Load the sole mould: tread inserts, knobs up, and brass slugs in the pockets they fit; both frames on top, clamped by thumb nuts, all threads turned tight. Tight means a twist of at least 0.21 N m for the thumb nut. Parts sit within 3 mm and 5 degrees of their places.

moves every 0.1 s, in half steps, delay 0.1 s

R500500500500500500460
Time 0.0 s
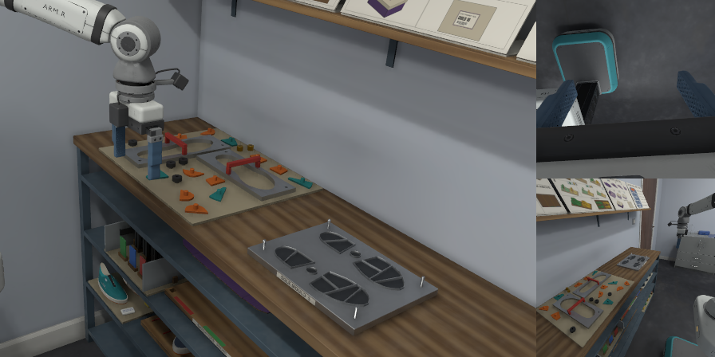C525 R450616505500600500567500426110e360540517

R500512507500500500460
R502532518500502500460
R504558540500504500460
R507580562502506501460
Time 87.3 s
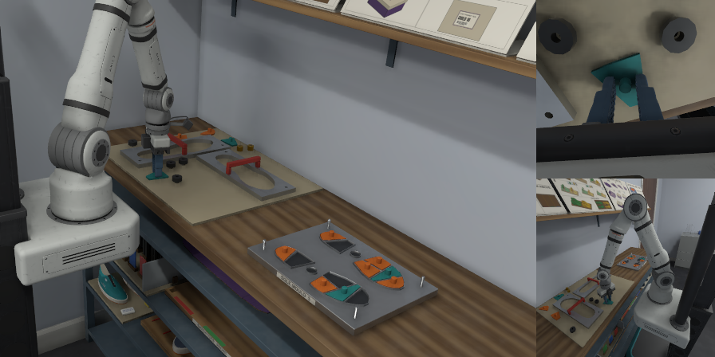C525 R436688657500600500538500408017e420548616

hold
hold
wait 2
R501474498
R506448494
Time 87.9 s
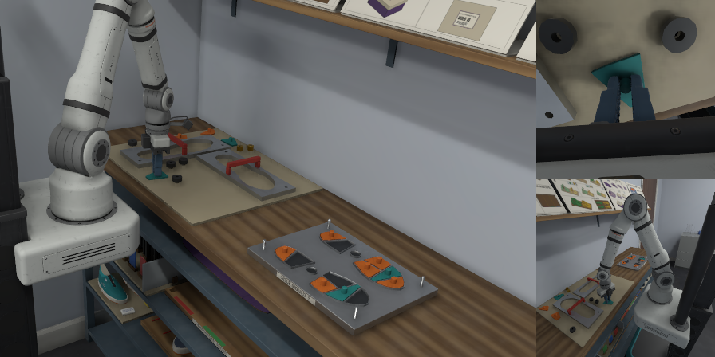C525 R436688657500600500538500408011e420548616

R520422475
R541418453
R564432427
R580454409
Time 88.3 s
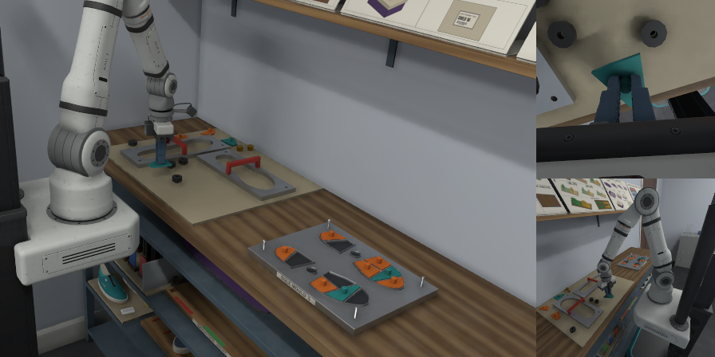C525 R440675653500600501538501408011e416542602

R588476400
R592488397
R593496395
R593500395
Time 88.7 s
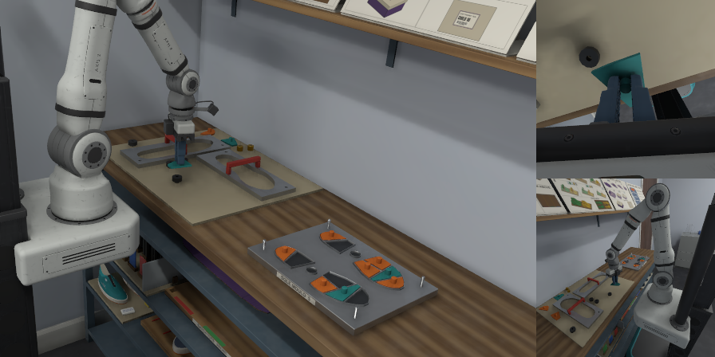C525 R457669634499600501538501408011e416540589

R592502394
R592502397
R593500395
R593500395
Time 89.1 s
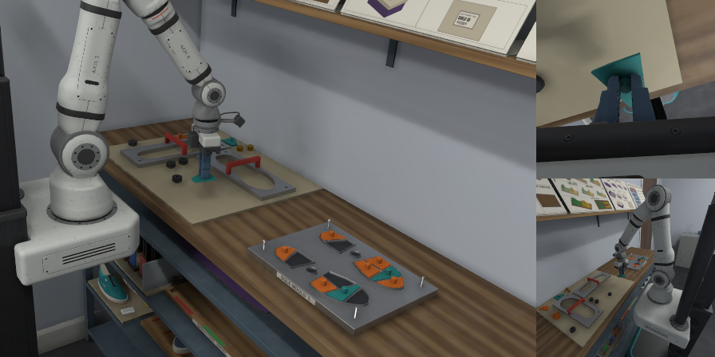C525 R476668614499600501538501408011e422540584

R593502395
R593502395
R593502395498498499500
R594500394
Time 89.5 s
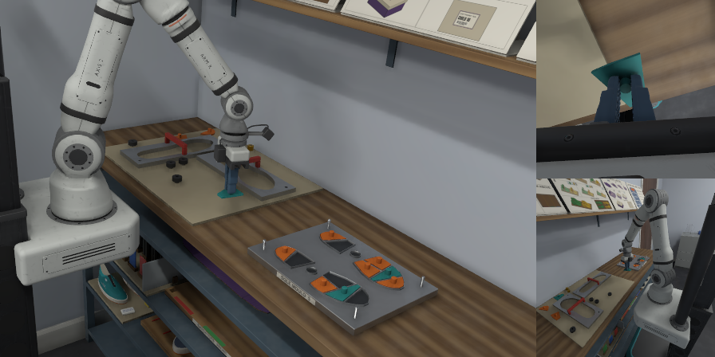C525 R495668593499600501538501408011e432542580

R594502394
R593502395
R593506395
R593512395
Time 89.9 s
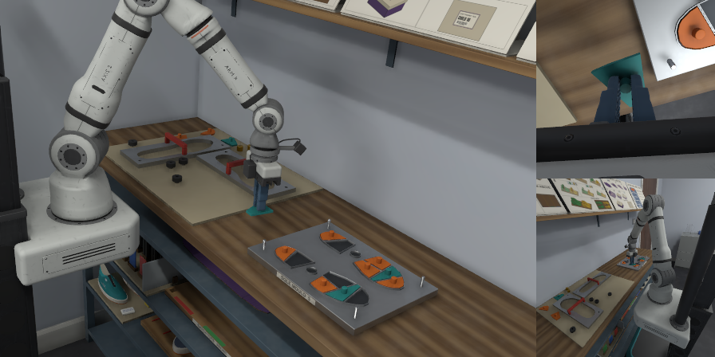C525 R514668573499600501539501408011e445547574

R588524400
R580536409
R557544434
R533546462
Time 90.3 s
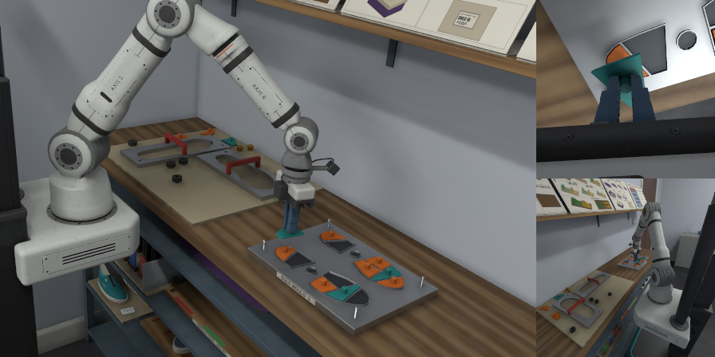C525 R531672553499600500539501408011e460556565

R514532485
hold
hold
hold
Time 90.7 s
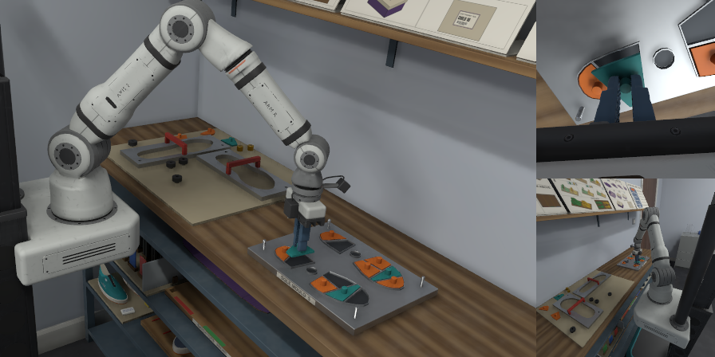C525 R536679548500600500539500408011e466560562

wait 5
R500514500
R502528501
R502532501
R503524499
